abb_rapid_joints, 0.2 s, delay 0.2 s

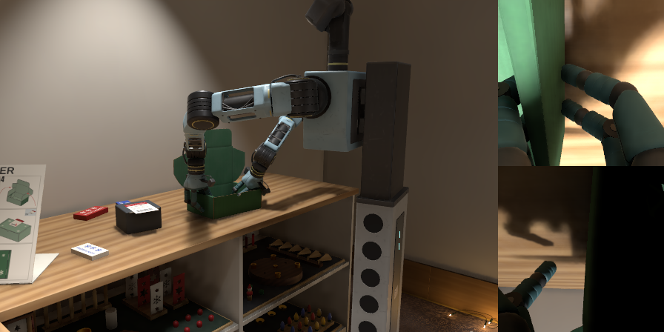R joints 81 28 -124 106 34 -72 28, 472 -135 783, 53 -18 -83, 27 96 -5, 112, tips 18 -92 115, 19 92 115, -19 44 131, -19 -34 132. L joints 84 24 -116 76 91 -61 -48, 512 125 791, 1 1 -100, 21 98 1, 4, tips 18 -11 125, 19 -31 132, -19 -33 132, -19 -13 123. Torso joints 707. Base. Camera -421 1332 1230, 50 -85 -18, -86 -51 0
T_ROB_R: MoveAbsJ [80.9,27.7,-123.7,106.4,34.3,-71.7,27.6], vmax, fine, tool0;
T_ROB_R: g_MoveTo 111.7;
T_ROB_R: Set_thumb [18.3,-91.8,114.9];
T_ROB_R: Set_index [18.6,92.1,115.0];
T_ROB_R: Set_middle [-18.6,44.2,130.8];
T_ROB_R: Set_ring [-18.6,-33.6,131.5];
T_ROB_L: MoveAbsJ [84.4,23.5,-116.3,76.5,90.6,-60.9,-48.2], vmax, fine, tool0;
T_ROB_L: g_MoveTo 4.3;
T_ROB_L: Set_thumb [18.3,-10.6,124.9];
T_ROB_L: Set_index [18.6,-31.1,131.7];
T_ROB_L: Set_middle [-18.6,-33.0,131.5];
T_ROB_L: Set_ring [-18.6,-13.4,122.8];
Set_torso [707.1];
Set_base [0.0,0.0,0.0];

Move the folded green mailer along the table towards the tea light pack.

T_ROB_R: MoveAbsJ [82.0,28.0,-123.6,108.8,32.9,-75.0,28.7], vmax, fine, tool0;
T_ROB_R: Set_thumb [18.3,-92.1,114.6];
T_ROB_R: Set_index [18.6,92.2,114.5];
T_ROB_R: Set_middle [-18.6,44.3,130.7];
T_ROB_R: Set_ring [-18.6,-33.8,132.0];
T_ROB_L: MoveAbsJ [84.7,23.4,-116.3,76.4,90.9,-61.7,-48.5], vmax, fine, tool0;
T_ROB_L: g_MoveTo 0.0;
T_ROB_L: Set_thumb [18.4,-17.0,120.2];
T_ROB_L: Set_index [18.6,-11.8,126.7];
T_ROB_L: Set_middle [-18.6,-13.0,127.5];
T_ROB_L: Set_ring [-18.6,-25.4,112.9];
Set_base [0.0,0.1,0.0];
